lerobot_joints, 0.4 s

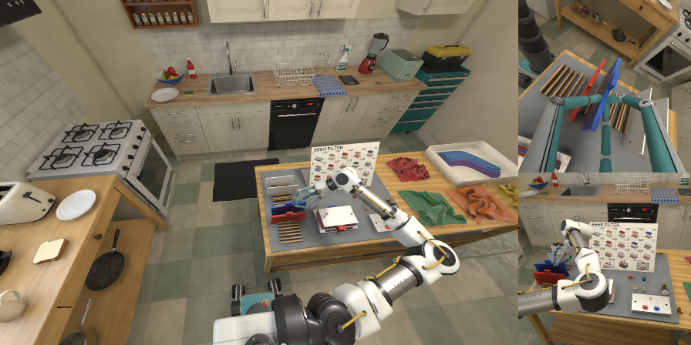R joints 107 78 -98 111 130 -72 29, 495 -258 157, 0 67 -75, 100 0 0, 3, tips 0 -11 198, 4 5 197, -3 5 198. Torso joints 334. Base. Camera 93 -20 992, 60 -6 -80, -11 -99 -1
{"j1.pos": 106.9, "j2.pos": 77.6, "j3.pos": -97.8, "j4.pos": 111.3, "j5.pos": 130.1, "j6.pos": -71.8, "j7.pos": 29.3, "grip.pos": 2, "thumb_x.pos": 0.0, "thumb_y.pos": -11.2, "thumb_z.pos": 197.7, "index_x.pos": 4.2, "index_y.pos": 5.2, "index_z.pos": 197.2, "middle_x.pos": -3.0, "middle_y.pos": 5.2, "middle_z.pos": 197.5, "t1.pos": 334.1, "forward.pos": 0.0, "left.pos": 0.0, "turn_left.pos": 0.0}

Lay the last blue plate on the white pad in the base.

{"j1.pos": 115.5, "j2.pos": 80.6, "j3.pos": -94.1, "j4.pos": 111.9, "j5.pos": 132.8, "j6.pos": -78.3, "j7.pos": 31.5, "grip.pos": 28, "thumb_x.pos": 0.0, "thumb_y.pos": 22.1, "thumb_z.pos": 182.6, "index_x.pos": -26.8, "index_y.pos": -21.8, "index_z.pos": 176.1, "middle_x.pos": 28.0, "middle_y.pos": -22.8, "middle_z.pos": 175.6, "t1.pos": 333.9, "forward.pos": 0.0, "left.pos": 0.0, "turn_left.pos": 0.0}
